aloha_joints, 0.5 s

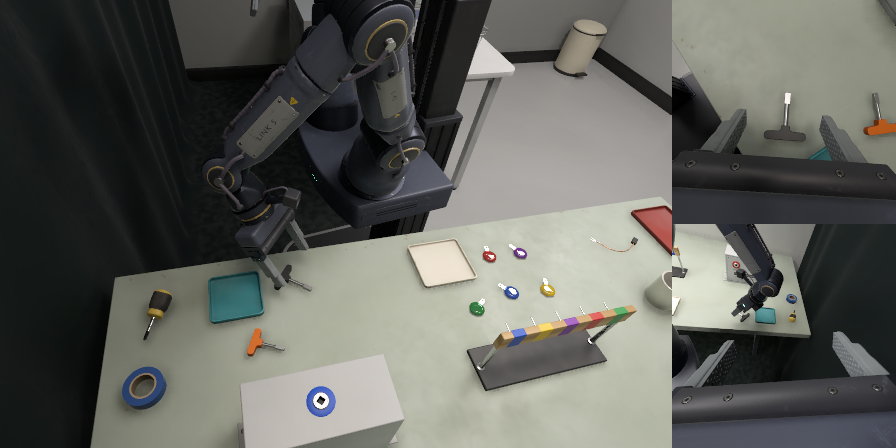R joints -30 -16 -6 112 30 52 97, 335 -45 399, 32 82 -48, 93 -17 33, 110. L joints 3 25 -5 114 -43 68 -22, 323 345 62, -36 35 -87, 69 72 0, 84. Torso joints 500. Camera 440 788 686, -28 -61 -74, -93 35 6
[0.056, 0.436, -0.095, 1.995, -0.757, 1.189, -0.379, 0.76, -0.529, -0.275, -0.112, 1.950, 0.523, 0.912, 1.693, 1.00, 0.500]

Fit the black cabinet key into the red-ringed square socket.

[0.085, 0.544, -0.120, 1.994, -0.799, 1.085, -0.331, 0.27, -0.529, -0.275, -0.112, 1.950, 0.523, 0.912, 1.693, 1.00, 0.500]
